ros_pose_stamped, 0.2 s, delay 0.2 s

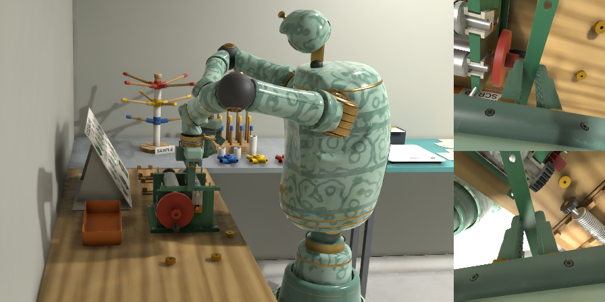R 393 -182 190, 1 1 -100, 84 -54 0, 17. L 442 109 169, 1 -1 -100, -10 100 -1, 17. Base. Camera 503 1817 708, -9 -97 -25, -100 8 5
right_pose: {position: {x: 0.3932, y: -0.1819, z: 0.1897}, orientation: {x: -0.877, y: -0.480, z: -0.006, w: 0.001}}
right_gripper: {position: 0.0175}
left_pose: {position: {x: 0.4417, y: 0.1086, z: 0.1687}, orientation: {x: -0.049, y: 0.999, z: -0.003, w: 0.005}}
left_gripper: {position: 0.0175}
base: {forward: 0.0000, left: 0.0000, turn_left: 0.000}

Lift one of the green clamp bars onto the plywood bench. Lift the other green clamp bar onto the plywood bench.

right_pose: {position: {x: 0.3419, y: -0.2098, z: 0.1351}, orientation: {x: -0.693, y: -0.721, z: -0.004, w: -0.001}}
right_gripper: {position: 0.0077}
left_pose: {position: {x: 0.4319, y: 0.1734, z: 0.1086}, orientation: {x: -0.049, y: 0.999, z: -0.001, w: 0.003}}
left_gripper: {position: 0.0079}
